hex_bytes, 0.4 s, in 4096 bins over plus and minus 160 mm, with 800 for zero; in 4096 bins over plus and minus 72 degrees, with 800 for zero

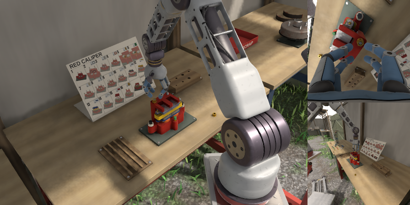R -24 754 1050, 0 100 1, -96 -1 28, 27, tips 18 -21 147, 18 21 147, -18 21 146, -18 -21 147. Base. Camera 1752, -3 61 79, 100 5 0

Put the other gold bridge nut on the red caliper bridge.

5E24287D17FB7FE766CB5800800800800800800800800800800800800800800800
